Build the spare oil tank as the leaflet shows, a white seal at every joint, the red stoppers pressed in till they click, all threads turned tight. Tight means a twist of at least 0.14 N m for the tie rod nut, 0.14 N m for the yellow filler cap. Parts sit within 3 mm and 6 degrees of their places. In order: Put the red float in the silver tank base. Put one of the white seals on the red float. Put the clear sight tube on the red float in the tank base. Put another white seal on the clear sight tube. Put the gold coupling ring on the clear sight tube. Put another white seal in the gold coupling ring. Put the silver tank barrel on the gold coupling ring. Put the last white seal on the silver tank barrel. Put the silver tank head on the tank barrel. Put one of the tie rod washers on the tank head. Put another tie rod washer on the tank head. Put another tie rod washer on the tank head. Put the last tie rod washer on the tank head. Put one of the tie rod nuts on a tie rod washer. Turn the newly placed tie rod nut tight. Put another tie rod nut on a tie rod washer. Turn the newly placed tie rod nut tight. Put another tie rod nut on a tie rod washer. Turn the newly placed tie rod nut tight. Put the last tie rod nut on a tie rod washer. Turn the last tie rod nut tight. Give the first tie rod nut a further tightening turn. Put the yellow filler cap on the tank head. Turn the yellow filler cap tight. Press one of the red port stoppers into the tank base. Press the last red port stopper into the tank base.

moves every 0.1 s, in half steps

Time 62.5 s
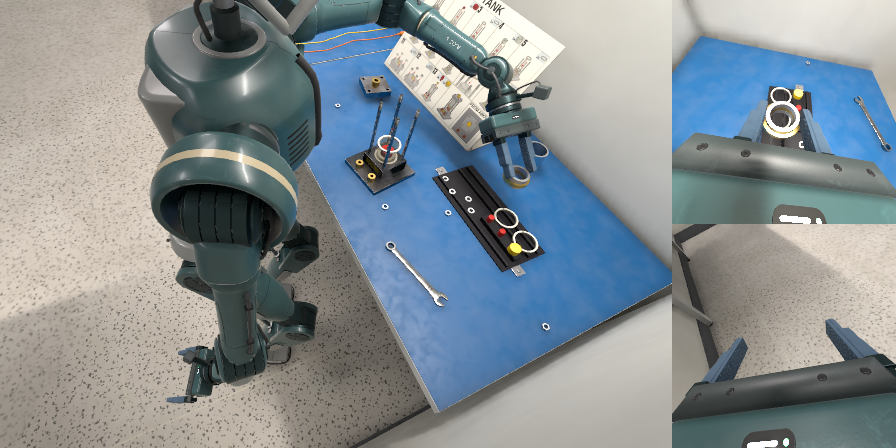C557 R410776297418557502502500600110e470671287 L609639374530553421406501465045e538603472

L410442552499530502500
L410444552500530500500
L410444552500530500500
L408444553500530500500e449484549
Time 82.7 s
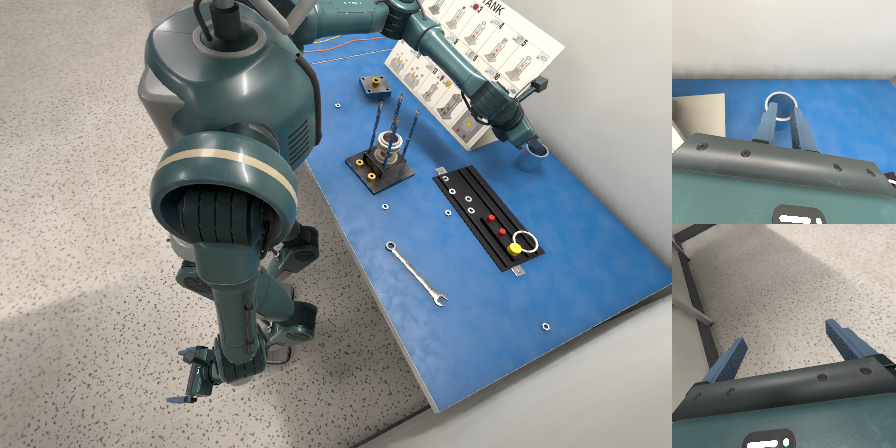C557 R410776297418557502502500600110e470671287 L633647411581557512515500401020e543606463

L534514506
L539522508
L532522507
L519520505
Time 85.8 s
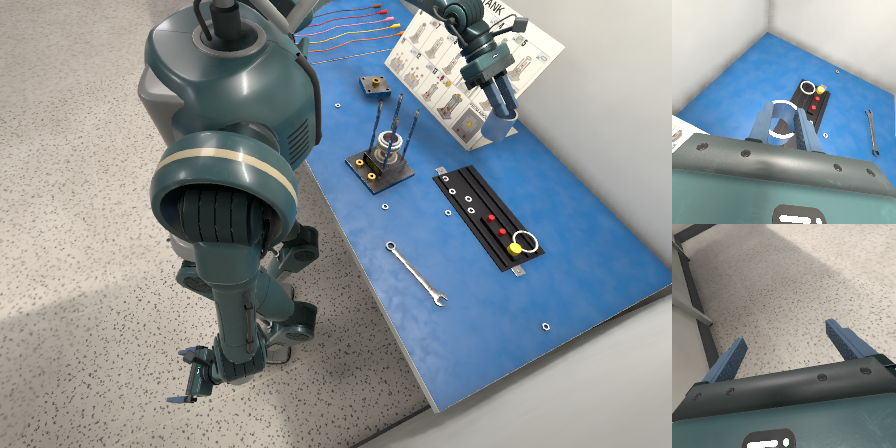C557 R410776297418557502502500600110e470671288 L600621403553558438424500435029e520593491

L441464495500538500500
L441468495500538500500
L440468496500538500500
L440468496500538500500
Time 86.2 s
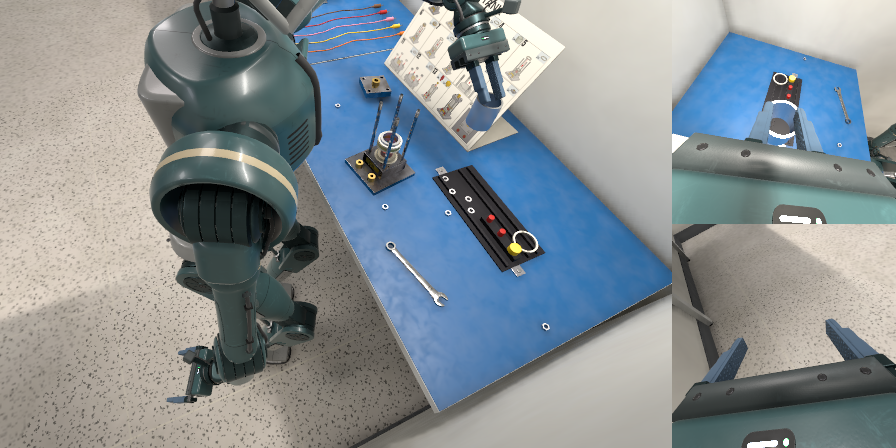C557 R410776297418557502502500600110e470671288 L589615402537557427411500454029e516594494

L438468498500538500500
L439468501500538500500
L438470502500538500500e492494504
L438472502500538500500
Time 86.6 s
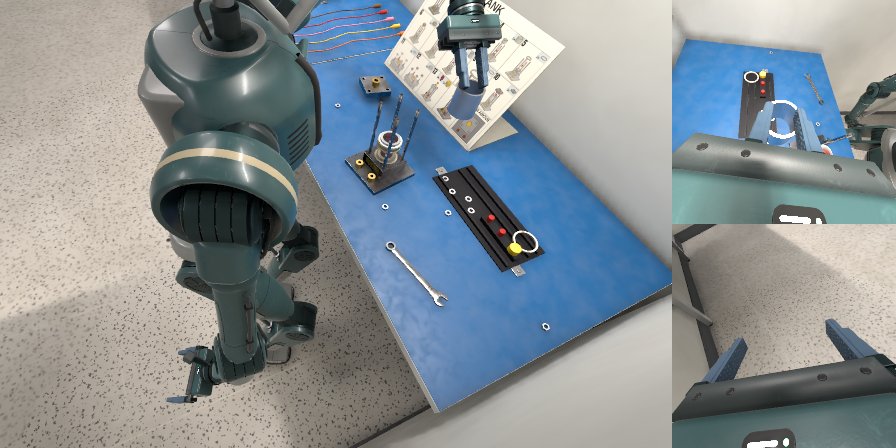C557 R410776297418557502502500600110e470671288 L575607402513557419401500484029e514594496

L436472504500538500500
L437476507500538500500
L437480510500538500500
L441484510500534500500
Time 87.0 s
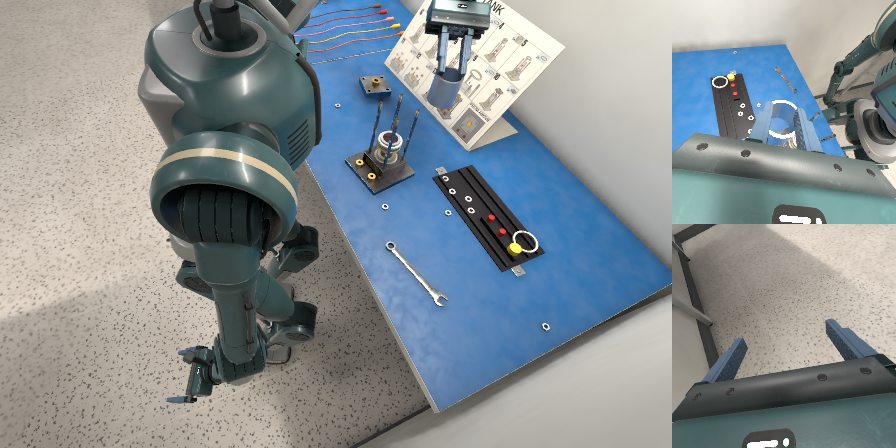C557 R410776297418557502502500600110e470671288 L561602404491557418401500511029e513594496

L451488511500528500500
L471494505502516501500
hold
hold
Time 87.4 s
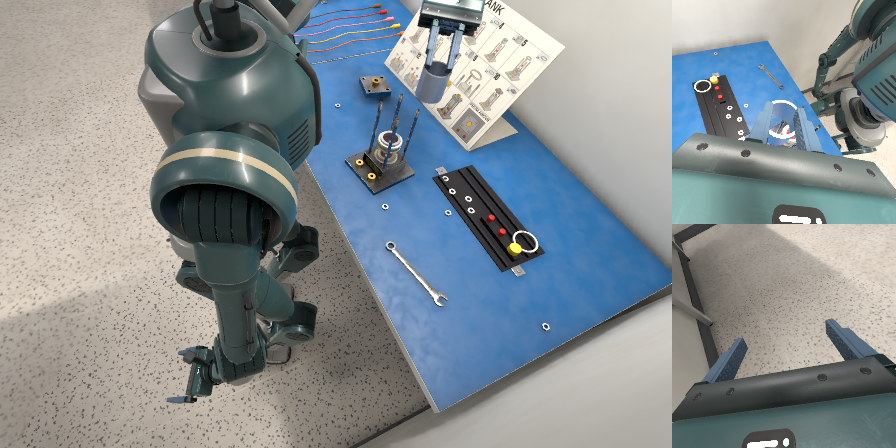C557 R410776297418557502502500600110e470671288 L556601405483558420402500521029e513594496

hold
hold
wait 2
L473500492
L445504483
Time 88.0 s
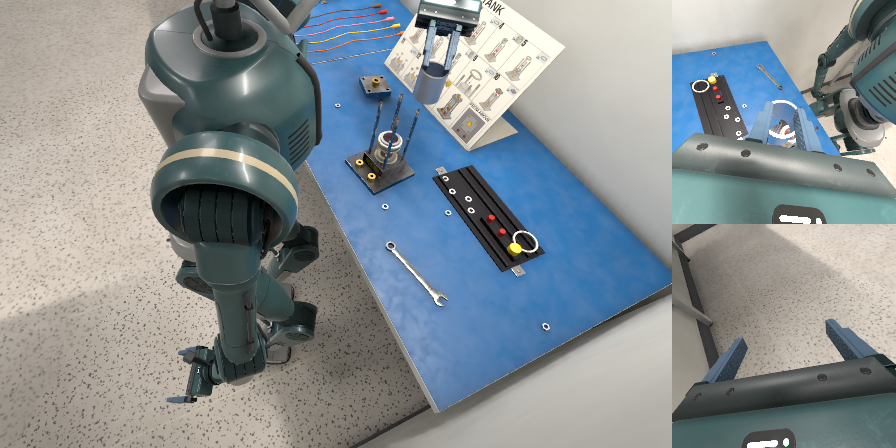C557 R410776297418557502502500600110e470671288 L555601404483558420402500520029e512594497

L429510478498500499500
L432518480
L459538488e473506512
L484560495e480512510
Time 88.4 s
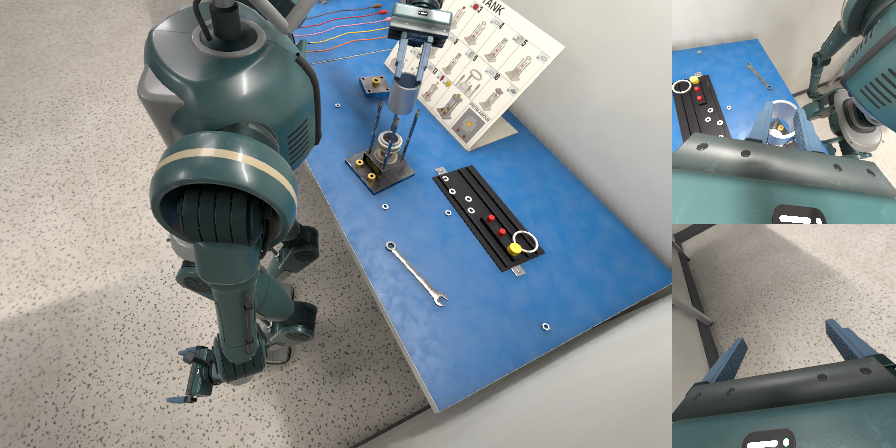C557 R410776297418557502502500600110e470671288 L542606400484557420402500520029e505595500

L500580500e485516506
L502590501
L500574500
L500550500
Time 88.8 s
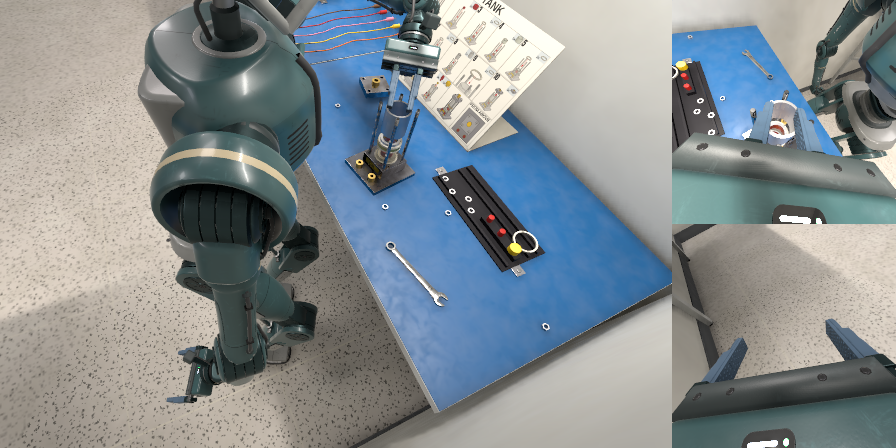C557 R410776297418557502502500600110e470671287 L541622400483557420402500521029e503599501

L500524500
hold
L500500500
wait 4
L499506502
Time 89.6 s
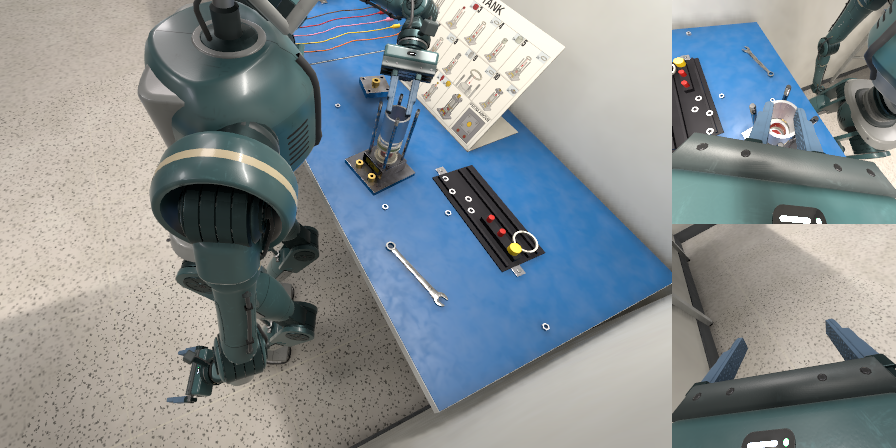C557 R410776297418557502502500600110e470671287 L541625400483557420402500521029e503600501

L500510503
L500512503
L502512501
L500512500
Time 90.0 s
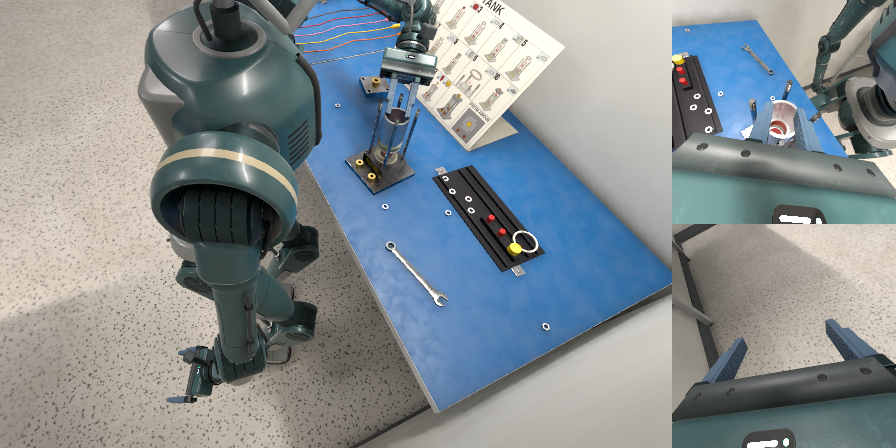C557 R410776297418557502502500600110e470671287 L541628400483557420402500521029e502600501

L500510500
L500506500
hold
hold
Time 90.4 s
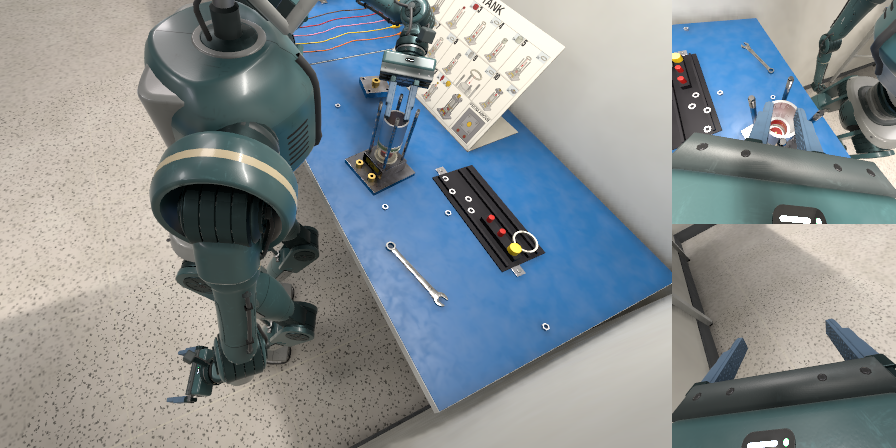C557 R410776297418557502502500600110e470671287 L541629400483557420402500521029e502601501

L500500500500500500491
hold
hold
hold
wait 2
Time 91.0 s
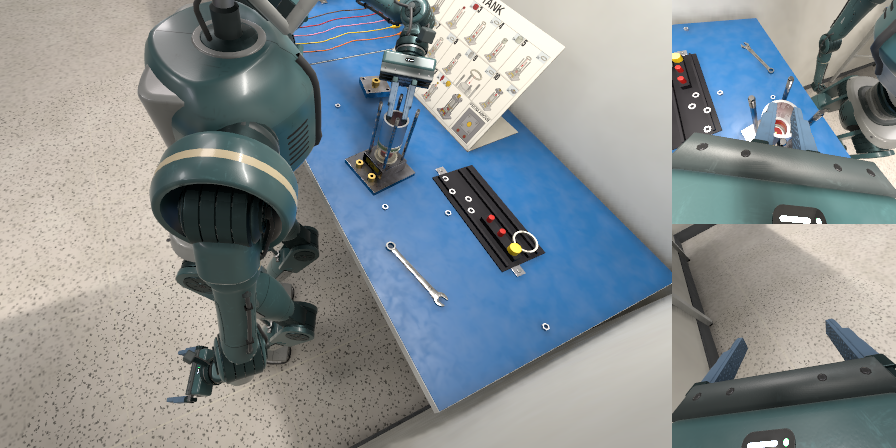C557 R410776297418557502502500600110e470671287 L541629400483557420402500521020e502601501

L500484503
L501466506
L500444503
L504432495
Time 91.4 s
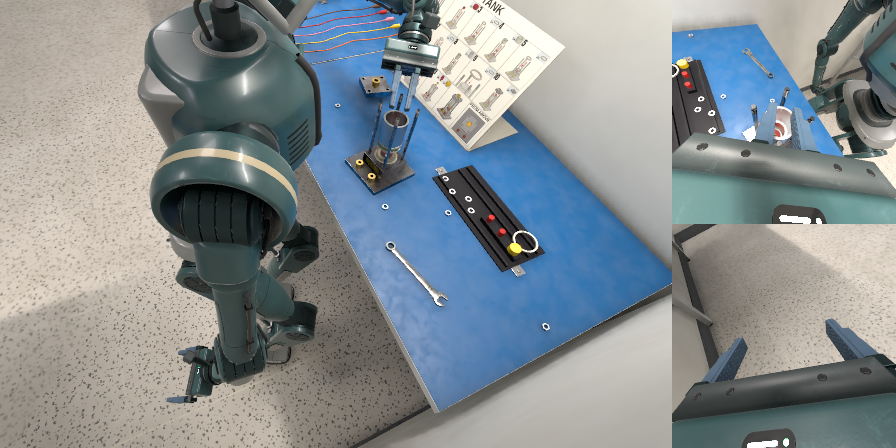C557 R410776297418557502502500600110e470671287 L542621401483557420402500520020e502599501

L524442478500496500500
L549464462500488500500
L573498451500484500500e564492466
L590524443500480500500e568496461
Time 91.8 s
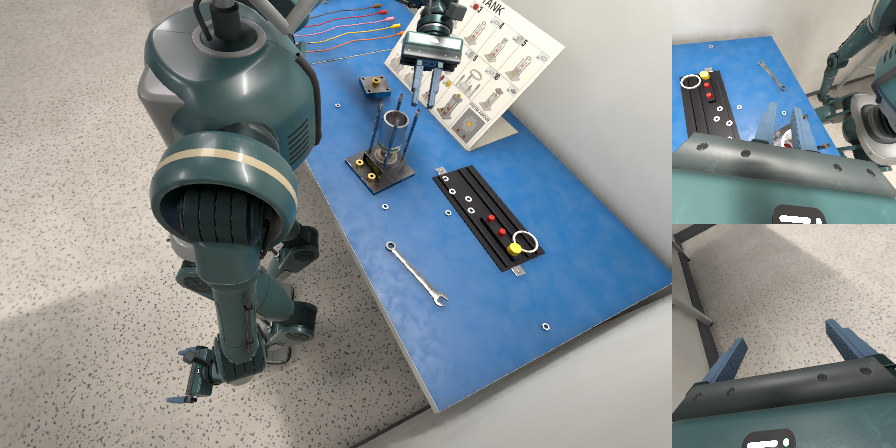C557 R410776297418557502502500600110e470671287 L551615394489557419401500514020e512597497

L594542441500478500500e567502456
L592548442500478500500
L591552444500478500500
L590556446500478500500
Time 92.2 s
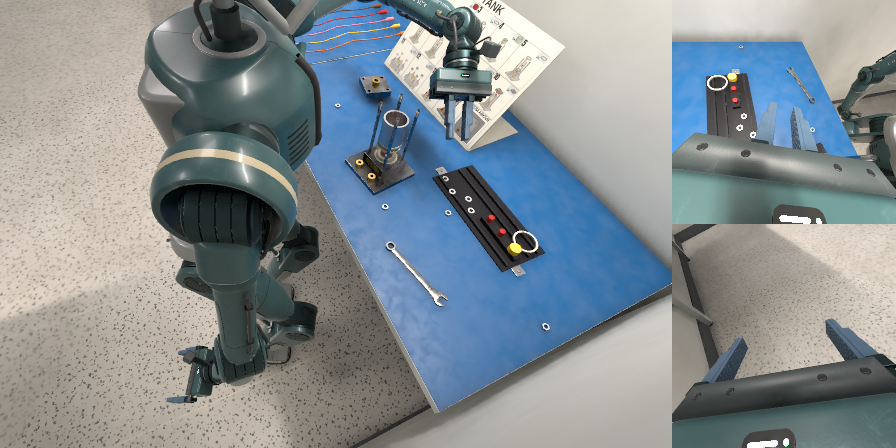C557 R410776297418557502502500600110e470671287 L572625381502557418400499497020e525598487

L589560447501478498500
L588562449500478497500
L588564449500478497500
L586566450500478500500
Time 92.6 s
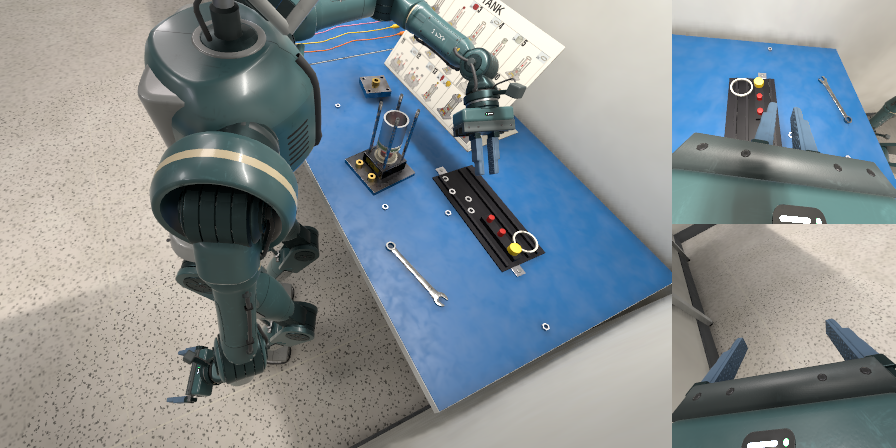C557 R410776297418557502502500600110e470671287 L588636371513557419401500484020e536602475

L585566449500478500500e543516432
L583568451501476498500
L582568452501478498500
L580566455500478497500
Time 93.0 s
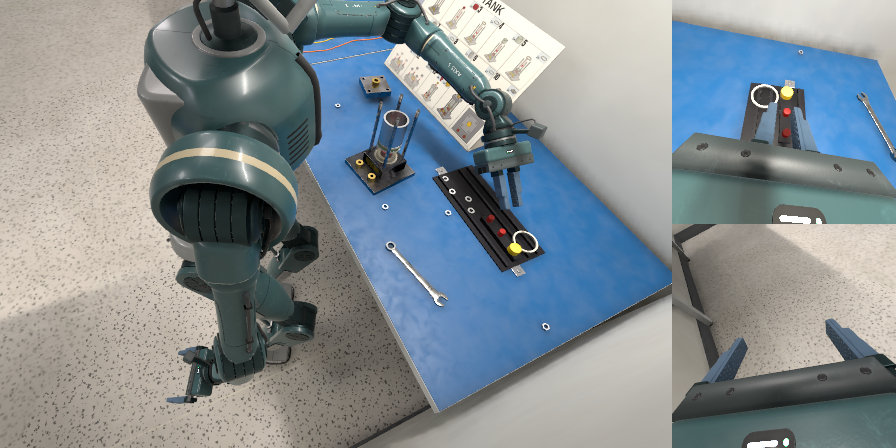C557 R410776297418557502502500600110e470671288 L607652359526558423405499467020e544607460

L567556463500482497500
L547540475500486500500
L524522488
L510508497
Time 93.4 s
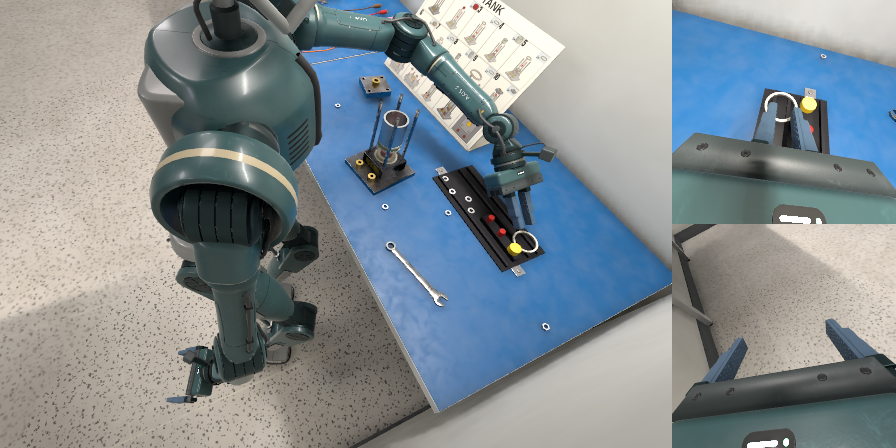C557 R410776297418557502502500600110e470671288 L616659354532558425408499460020e548612449

hold
hold
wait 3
L507506485
L513514470501500498500
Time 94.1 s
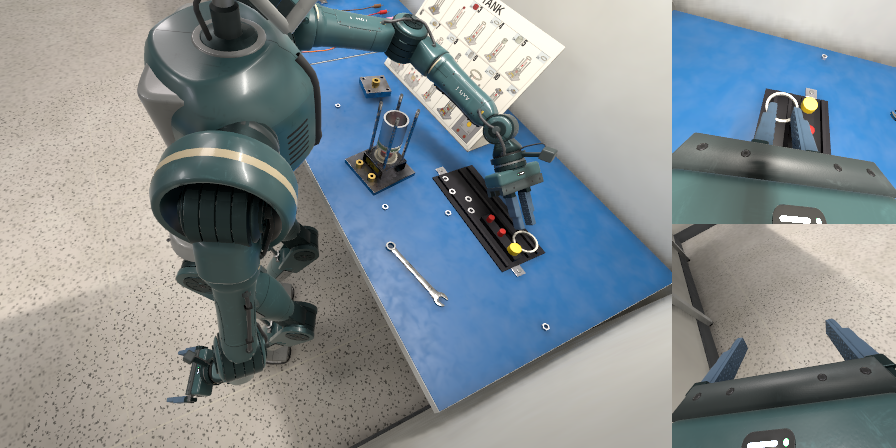C557 R410776297418557502502500600110e470671288 L616659354533557425408500460020e548612448

L514520465
L514520473
L509520485
L502518494
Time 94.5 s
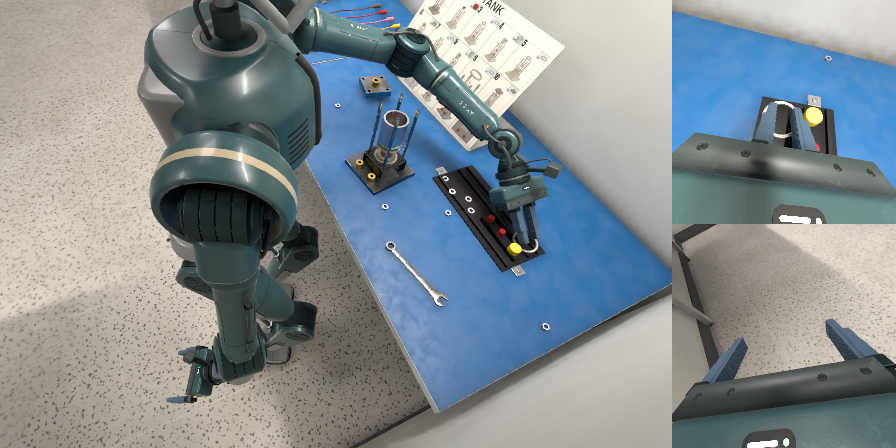C557 R410776297418557502502500600110e470671288 L619664348533558425408500460020e549615440

L500512500
L500504500500500500511
hold
hold
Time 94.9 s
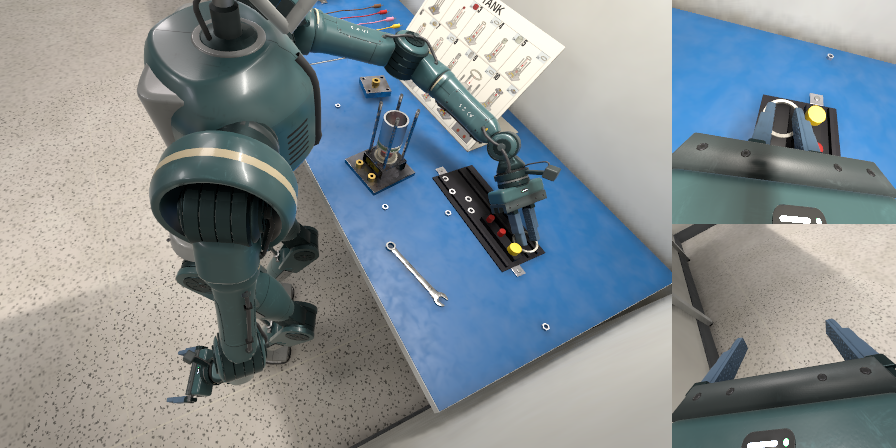C557 R410776297418557502502500600110e470671288 L619665348533558425408500460025e548616440

hold
hold
hold
L492484504500502500500
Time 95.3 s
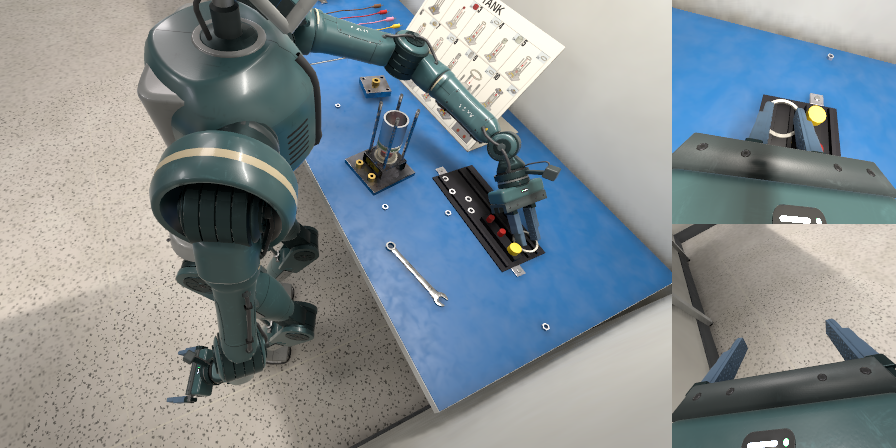C557 R410776297418557502502500600110e470671288 L619665348533558425408500460029e549616440

L483464512500504500500
L468446531500510500500
L449442547500516500500
L439438556500518500500
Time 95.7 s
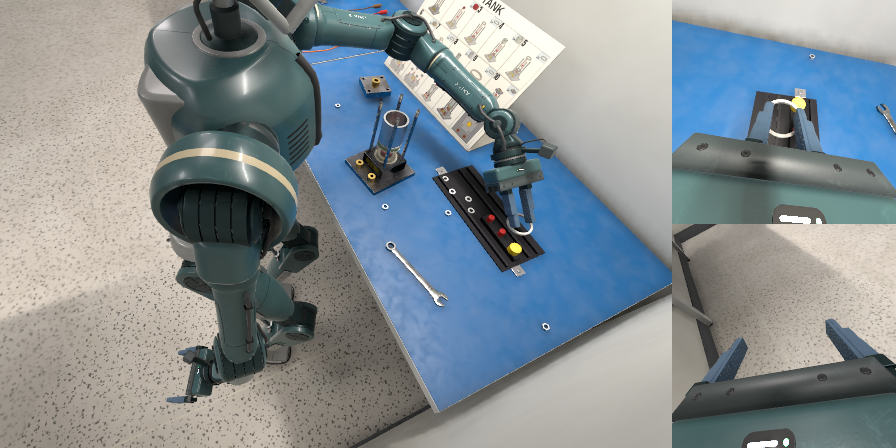C557 R410776297418557502502500600110e470671288 L611654355527558423405501467029e547611450

L435436558499520502500
L435434558499522502500
L434436560500522500500
L434434560500520500500
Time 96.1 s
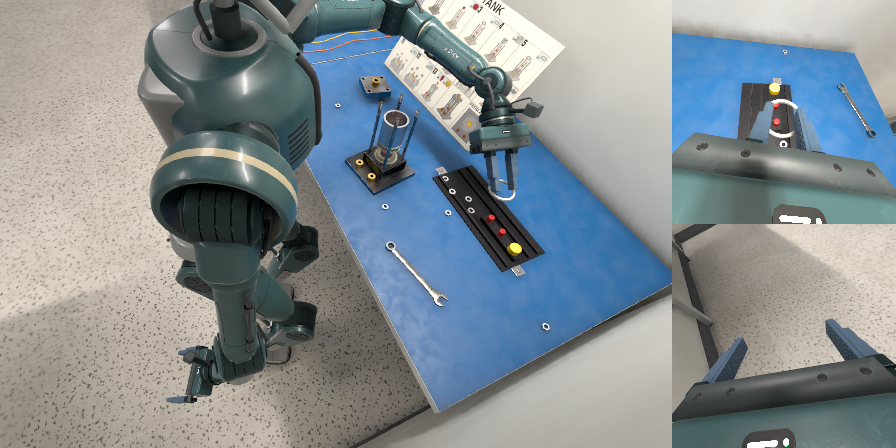C557 R410776297418557502502500600110e470671288 L599642366517557420402500480029e541606467

L431434560500520500500
L431438560499522502500e458478561
L431440563499522502500
L431442563500522500500
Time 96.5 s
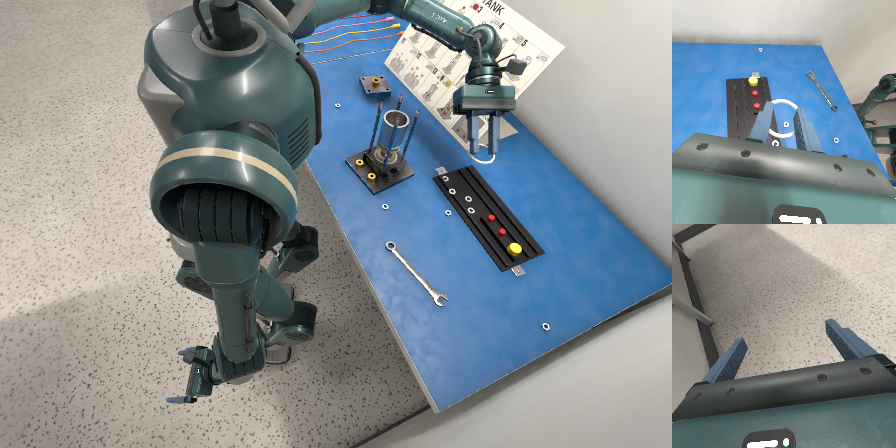C557 R410776297418557502502500600110e470671288 L583628380504557418400500495029e533601480

L429446566500522500500
L426450567500522500500
L423456570499520502500
L425466571499520502500
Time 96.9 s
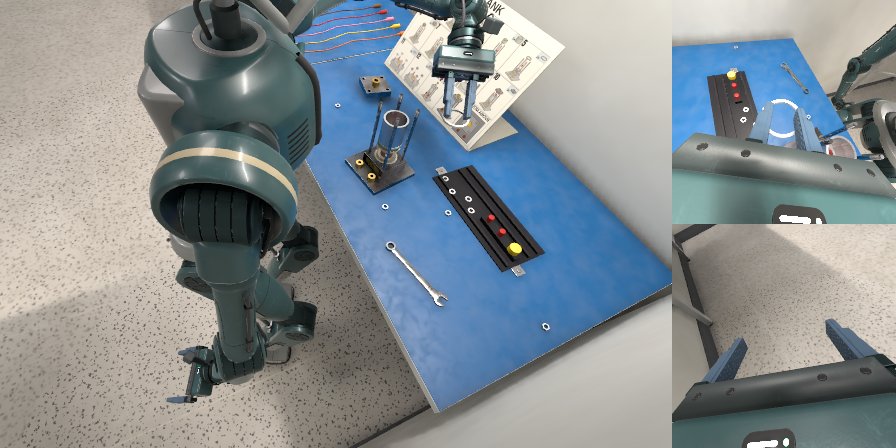C557 R410776297418557502502500600110e470671288 L568618394492557418400501510029e522599490

L426476569502520501500
L439486556502518501500
L457494540500512500500
L479498521
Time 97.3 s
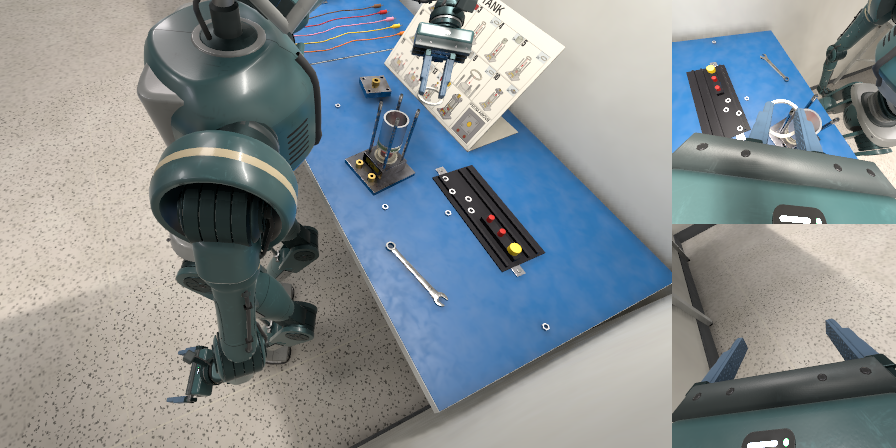C557 R410776297418557502502500600110e470671288 L557616404485558420402500519029e511599497

hold
L500500500499502502500
hold
hold
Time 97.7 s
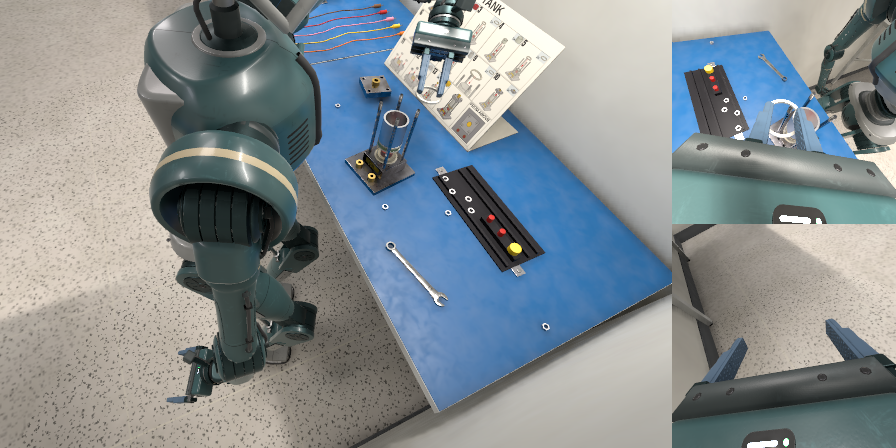C557 R410776297418557502502500600110e470671288 L556615405483557420402500521029e510599498

hold
hold
L478500493
L453502486
L433504481
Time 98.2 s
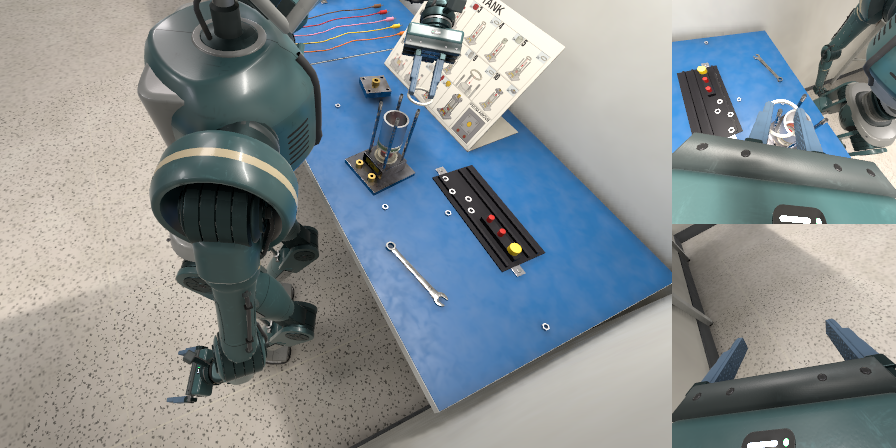C557 R410776297418557502502500600110e470671288 L550616403483557420402500521029e508599499

L432508480
L453522486
L479536494e485500509
L496542499
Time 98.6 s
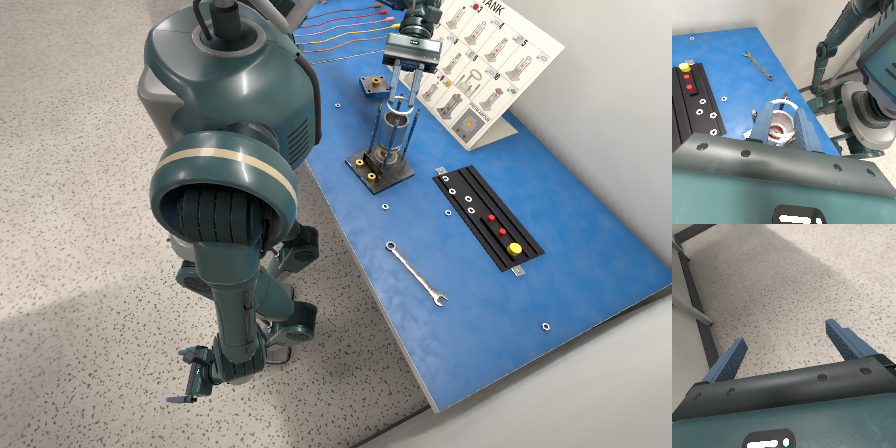C557 R410776297418557502502500600110e470671288 L542621401483557420402500520029e503599501

L500538500
L500526500
hold
hold
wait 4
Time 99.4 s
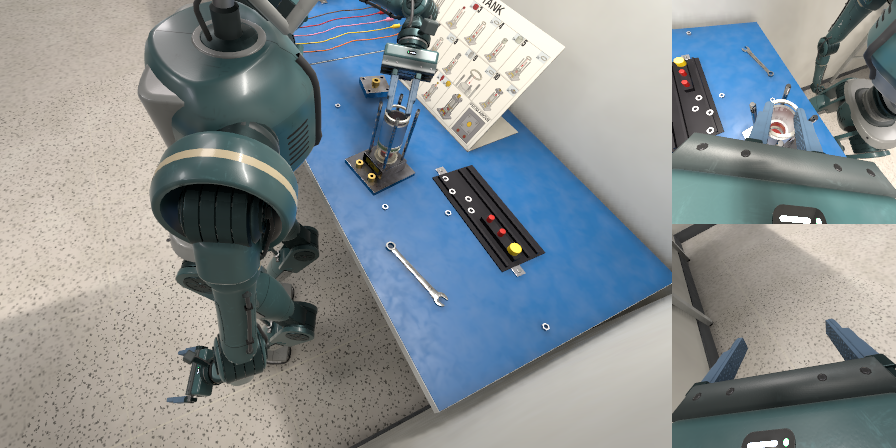C557 R410776297418557502502500600110e470671287 L542625401483557420402500521029e502600501

hold
L500506500
L500512500
L500514500
L502512501
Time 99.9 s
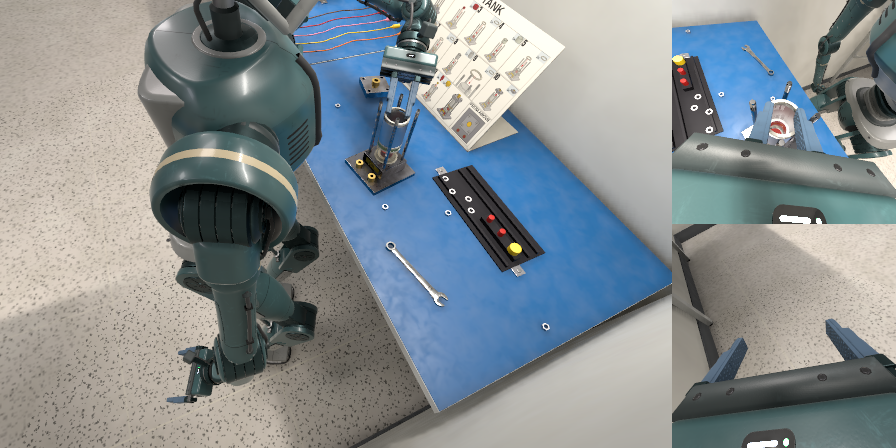C557 R410776297418557502502500600110e470671287 L542627401483557420402500521029e502601501

L502508501
hold
hold
L497502500502500501492
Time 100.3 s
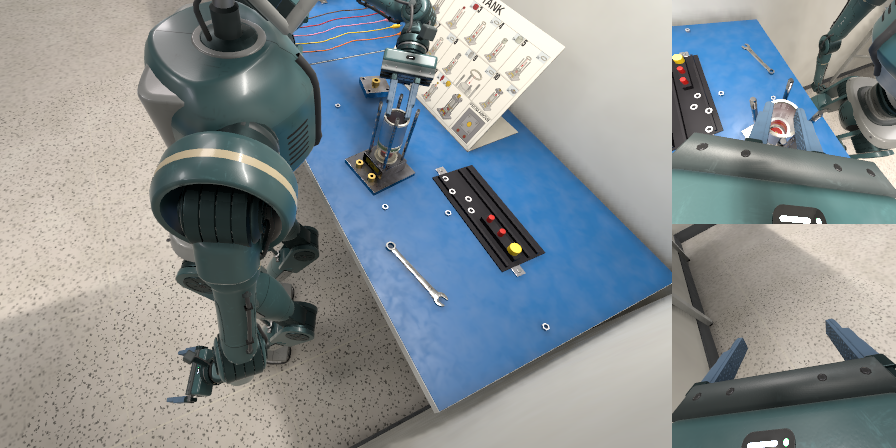C557 R410776297418557502502500600110e470671287 L542628401483557420402500521029e502601501

hold
hold
hold
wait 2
L502486507
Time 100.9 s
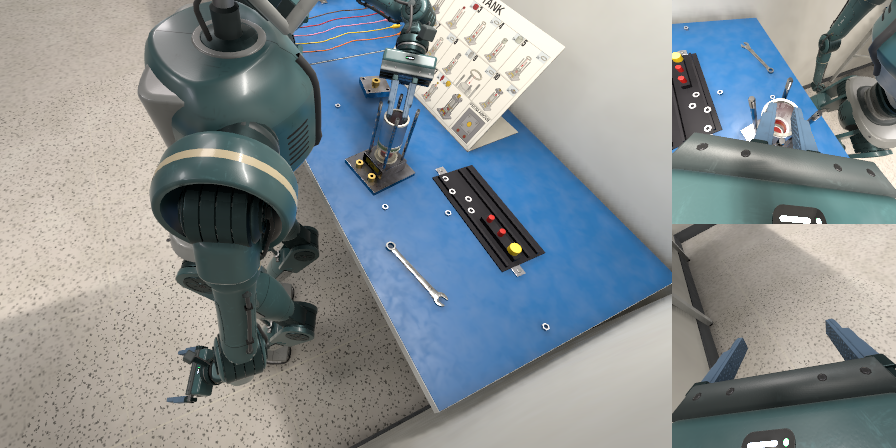C557 R410776297418557502502500600110e470671287 L541628401483558420402500521021e502601501

L505472516
L509468540
L514468567
L518468587
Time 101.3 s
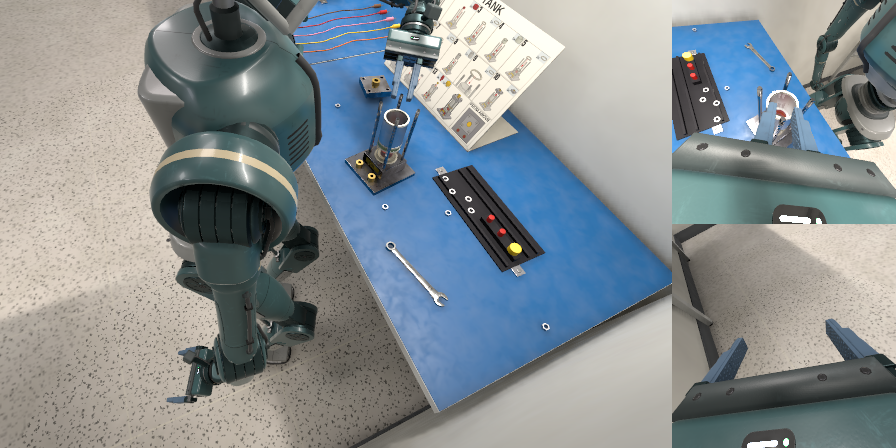C557 R410776297418557502502500600110e470671287 L543622409483558420402500520021e498600503

L518470597501502498516
L512496603510504497500
L502526602516508495500
L495552602521508496500
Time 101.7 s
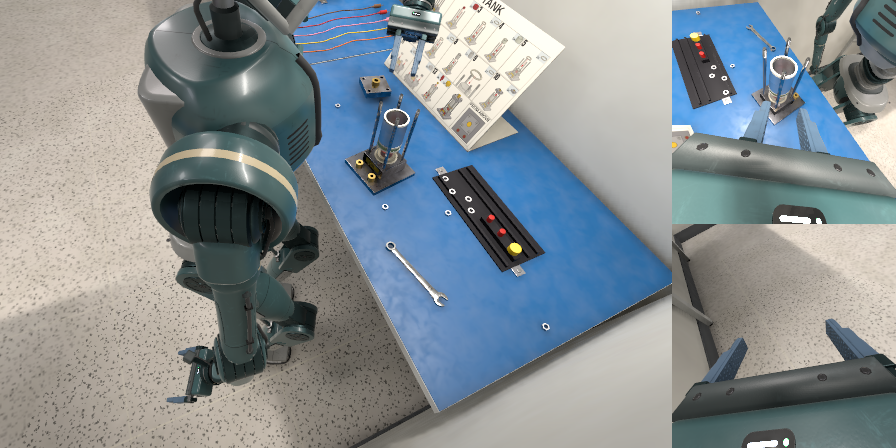C557 R410776297418557502502500600110e470671287 L546621430482562424403500523037e490598505

L491564599522508494500
L489568595522508494500
L489568593522508494500
L489568595523508493500
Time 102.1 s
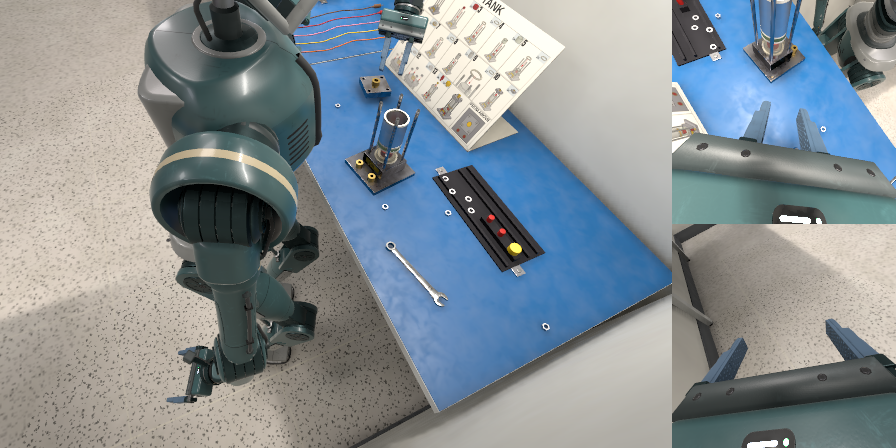C557 R410776297418557502502500600110e470671287 L543636452481575437404500529037e482598506

L489568595523508493500
L488568594522508494500
L490564588520508493500
L492550572518508493500
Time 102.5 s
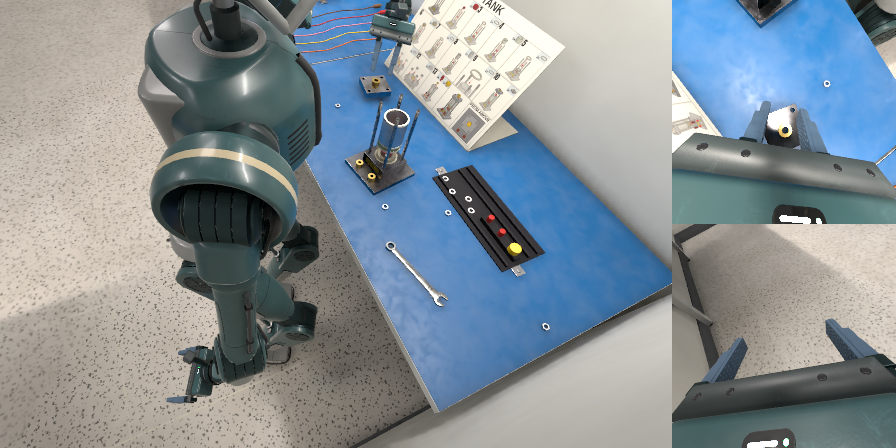C557 R410776297418557502502500600110e470671287 L541649471481584450406500535037e477598507

L495536552514506495500
L498518526
hold
L500500500
hold
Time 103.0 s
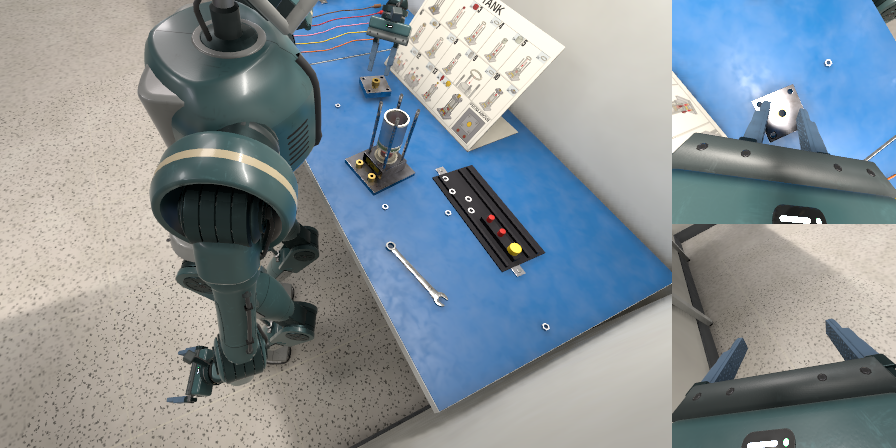C557 R410776297418557502502500600110e470671287 L540653476482587454407500537037e476597507

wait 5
L503500500
hold
hold
hold
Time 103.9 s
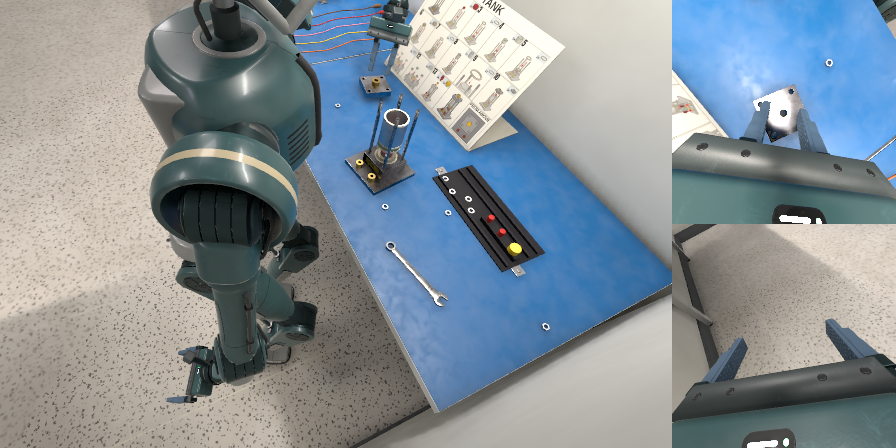C557 R410776297418557502502500600110e470671287 L541653476482587454407500537037e477597507

L497518498
L496536495
L495540496
L498530499
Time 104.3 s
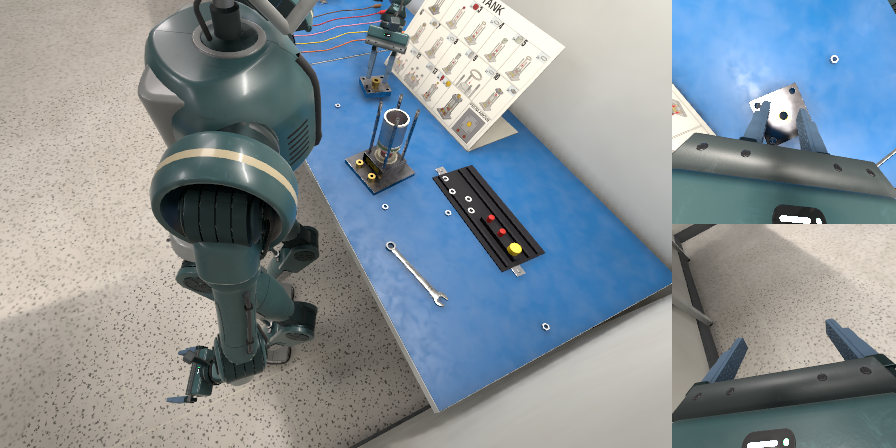C557 R410776297418557502502500600110e470671287 L540658476481587453407500537037e477598507

L500516500
hold
hold
L500500500500498500474
hold
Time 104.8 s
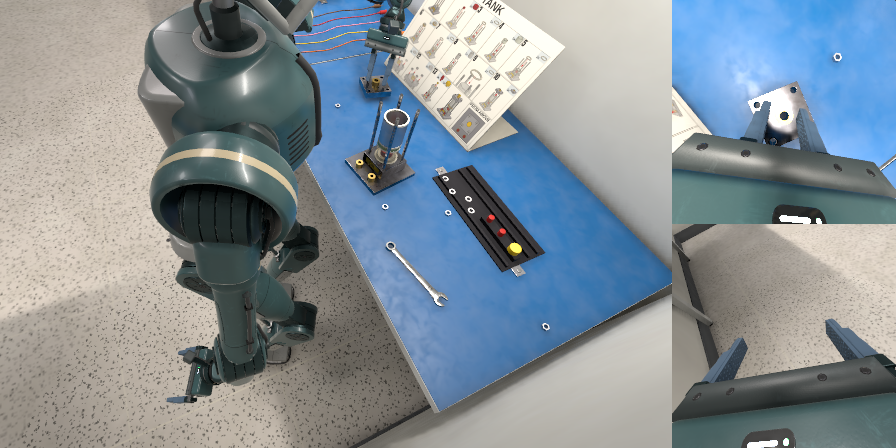C557 R410776297418557502502500600110e470671287 L540660476482587453407500536036e477598507

hold
hold
hold
hold
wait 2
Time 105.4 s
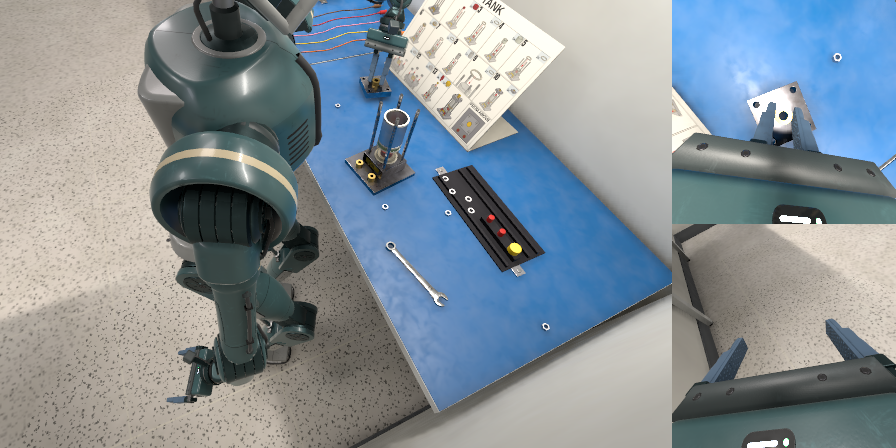C557 R410776297418557502502500600110e470671287 L540660476482587453407500536022e477598507

L501478496500504500500
L501456488500510500500
L504436472500522500500
L503426460500532500500
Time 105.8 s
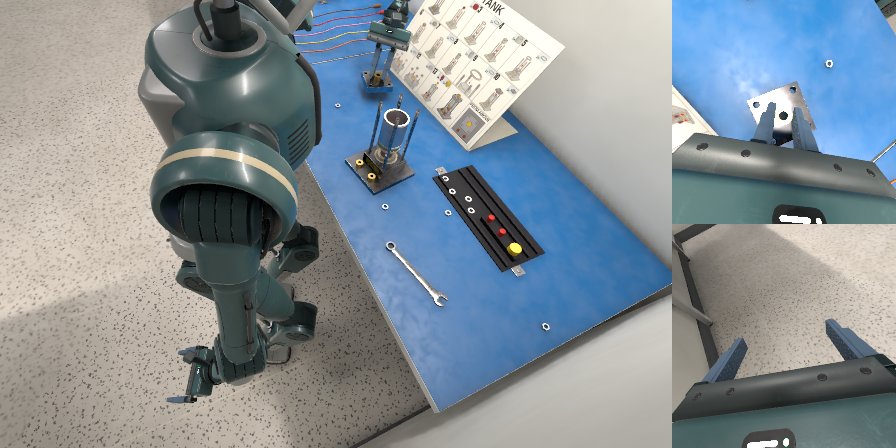C557 R410776297418557502502500600110e470671287 L540655474479587455409500541022e478598507

L507424452500538500500
L508426448500538500500
L507430445500538500500e560498491
Re500500500 L507432442500538500500e564492486
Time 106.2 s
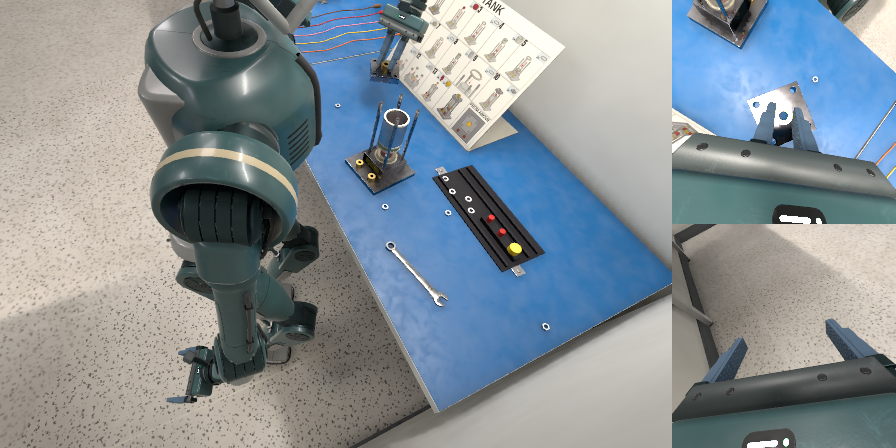C557 R410776297418557502502500600110e470671288 L542640464468587462423499563022e489599505

L510436442500538500500
L511438440500538500500
L512440436499538502500e573478471
L510442435499538502500e571458467
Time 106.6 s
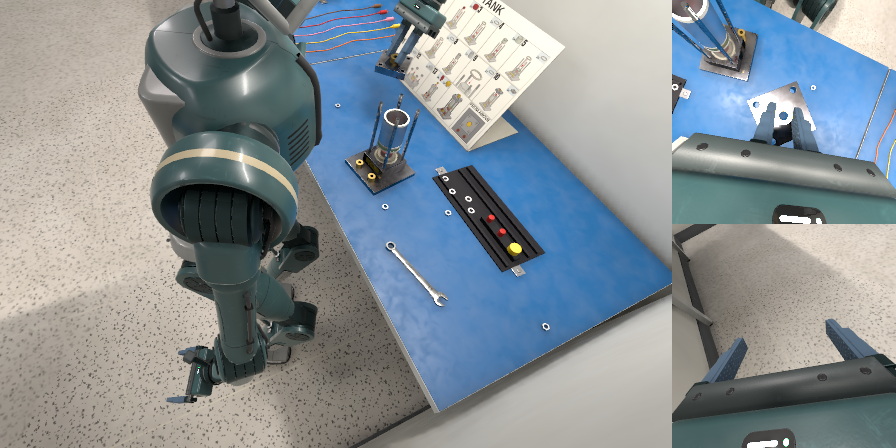C557 R410776297418557502502500600110e470671287 L544626452459587472443499582022e504596500

L512446436500538500500e568444461
L511448433501538498500e561434456
L513450431500538500500e558436451
L514454430500538500500e560440442
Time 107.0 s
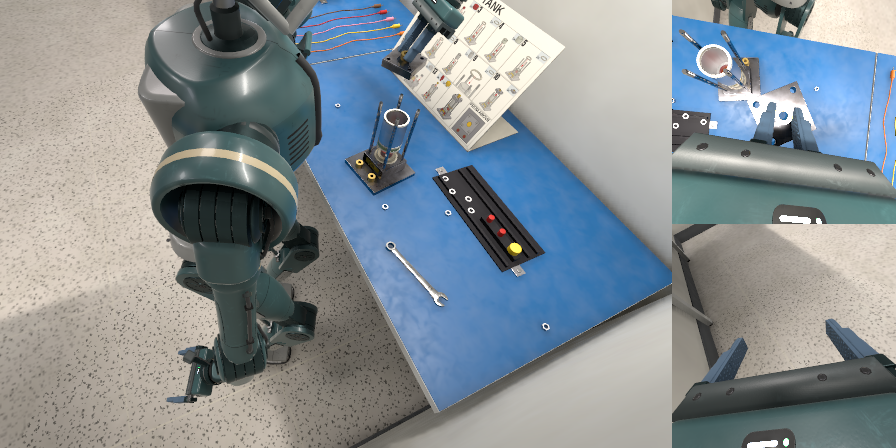C557 R410776297418557502502500600110e470671287 L546616438453587485468499595022e518584491

L516460427500536500500e557442436
L516466427500536500500e550444432
L513482437498532499500e540454438
L511498450498526499500e528466451
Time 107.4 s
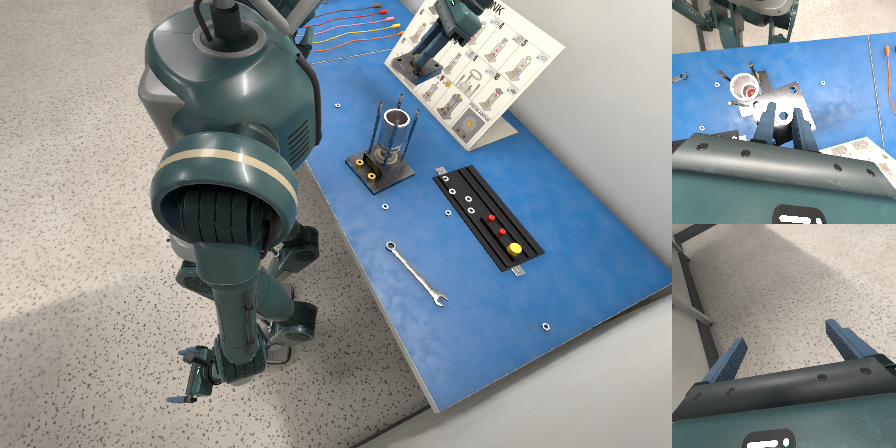C557 R410776297418557502502500600110e470671287 L550608421450587499497500600022e529572478

L505504474500514500500e515480471
L502500491
hold
hold
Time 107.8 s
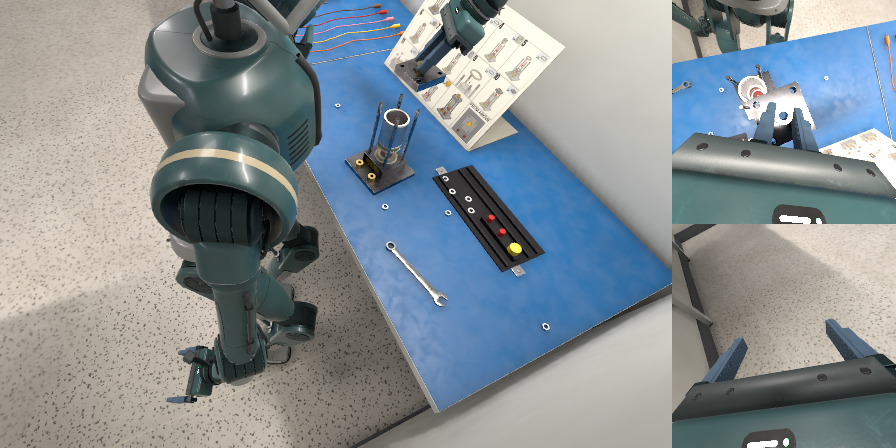C557 R410776297418557502502500600110e470671287 L551608418450587502504500600022e531570474

hold
hold
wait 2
L484500475e497480490
L465502448e500470480
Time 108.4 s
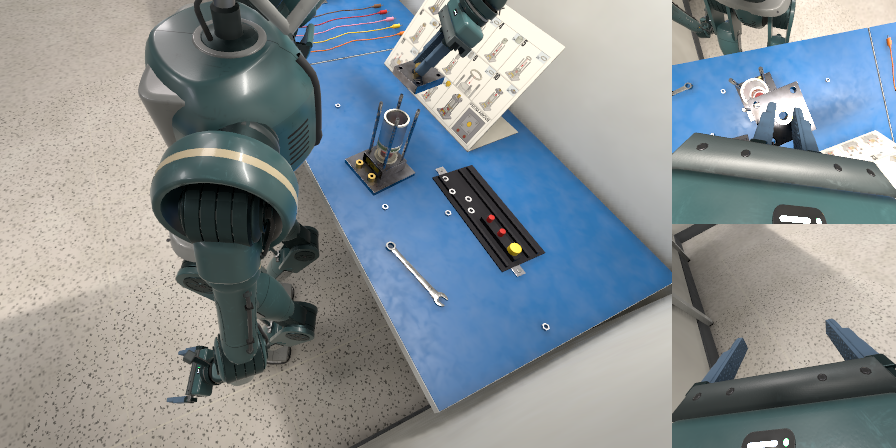C557 R410776297418557502502500600110e470671287 L549609415450586502503500600022e530569473

L452504428500498500500e506472472
L454508429e512484471
L469520451e510496480
L487528477
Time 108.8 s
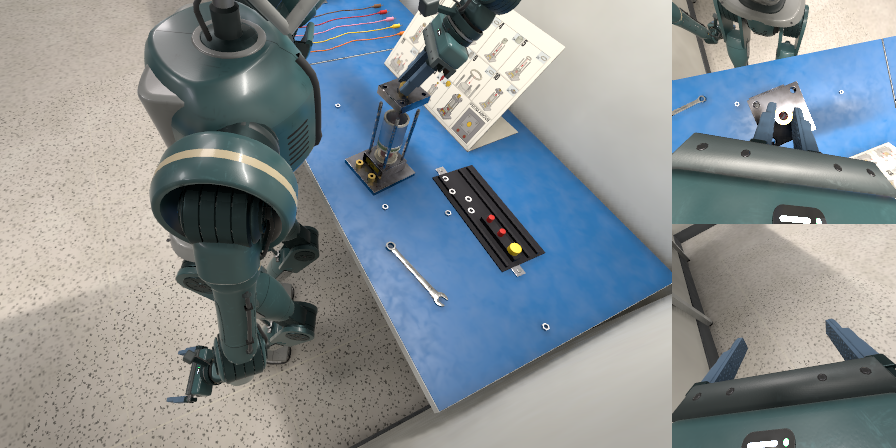C557 R410776297418557502502500600110e470671287 L541612403450587502503500600022e532565468

L498528496
L500520500
L500514500
L500510500
